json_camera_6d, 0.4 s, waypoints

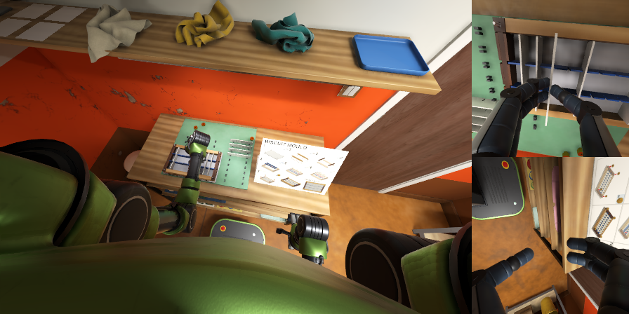R 247 317 717, 7 10 99, 17 -98 8, 45, tips 0 -32 130, 12 31 130, -12 30 130. L -215 16 945, 9 47 88, -98 -12 17, 0, tips 0 7 145, 12 -8 147, -12 -8 146. Base. Camera 1754, 0 -46 -89
{"right": {"position": [0.247, 0.317, 0.717], "rotation": [-0.983, -0.163, 0.086, 0.170, -0.982, 0.083], "gripper": 0.045, "thumb": [0.000, -0.032, 0.130], "index": [0.012, 0.031, 0.130], "middle": [-0.012, 0.030, 0.130]}, "left": {"position": [-0.215, 0.016, 0.945], "rotation": [-0.186, 0.874, -0.449, -0.978, -0.122, 0.168], "gripper": 0.000, "thumb": [0.000, 0.007, 0.145], "index": [0.012, -0.008, 0.147], "middle": [-0.012, -0.008, 0.146]}, "base": [0.000, 0.000, 0.000]}

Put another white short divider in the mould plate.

{"right": {"position": [0.247, 0.317, 0.717], "rotation": [-0.983, -0.163, 0.085, 0.170, -0.982, 0.083], "gripper": 0.045, "thumb": [0.000, -0.032, 0.129], "index": [0.012, 0.030, 0.130], "middle": [-0.012, 0.030, 0.130]}, "left": {"position": [-0.216, 0.017, 0.949], "rotation": [-0.174, 0.874, -0.454, -0.981, -0.115, 0.155], "gripper": 0.000, "thumb": [0.000, -0.002, 0.140], "index": [0.012, 0.000, 0.143], "middle": [-0.012, -0.001, 0.143]}, "base": [0.000, 0.000, 0.000]}
